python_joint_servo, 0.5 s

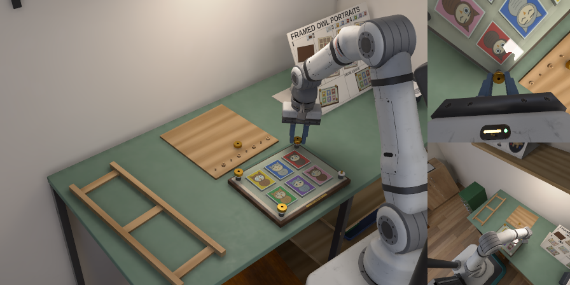R joints 15 26 111 0 43 -153, 533 -123 53, 0 0 -100, 66 75 0, 25. Torso joints 508. Base. Camera -319 810 1032, 63 -46 -63, -58 -81 0
arm.servo_j([0.256, 0.452, 1.941, 0.004, 0.746, -2.675])
arm.gripper.move(0.025)
torso.move(0.508)
base.move(0.000, 0.000, 0.000)

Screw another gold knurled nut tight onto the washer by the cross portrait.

arm.servo_j([0.254, 0.453, 1.941, -0.002, 0.745, -1.454])
arm.gripper.move(0.012)
